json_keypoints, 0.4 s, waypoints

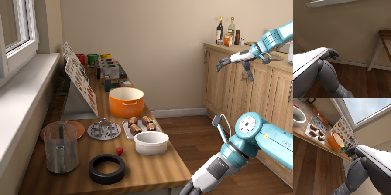R 432 -589 993, 19 -30 -94, 98 4 19, 96, tips 15 -29 113, 21 122 114, 4 123 115. L 398 91 835, 41 -29 -87, -29 -94 18, 96, tips 15 29 113, 21 -122 113, 4 -123 115. Base. Camera 243 669 1269, 42 -85 -30, -89 -45 2
{"right": {"points": [409.6, -553.4, 1105.8, 375.2, -591.1, 982.7, 489.1, -586.8, 1004.2], "thumb": [15.0, -28.7, 113.3], "index": [21.0, 122.5, 113.8], "middle": [3.9, 122.7, 114.5]}, "left": {"points": [349.8, 125.9, 938.7, 381.7, 36.2, 845.4, 415.2, 145.2, 824.2], "thumb": [15.0, 29.1, 112.9], "index": [21.2, -121.8, 113.4], "middle": [4.0, -122.9, 114.6]}, "base": [0.0, 0.0, 0.000]}

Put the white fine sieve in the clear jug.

{"right": {"points": [419.8, -585.9, 1148.6, 372.8, -652.1, 1042.9, 487.0, -632.0, 1043.2], "thumb": [15.1, -28.7, 113.2], "index": [21.0, 122.6, 113.7], "middle": [3.9, 122.4, 114.8]}, "left": {"points": [330.6, 118.5, 933.9, 375.5, 51.4, 827.9, 395.1, 165.7, 827.2], "thumb": [15.1, 29.0, 112.9], "index": [21.1, -121.9, 113.3], "middle": [4.0, -123.1, 114.6]}}
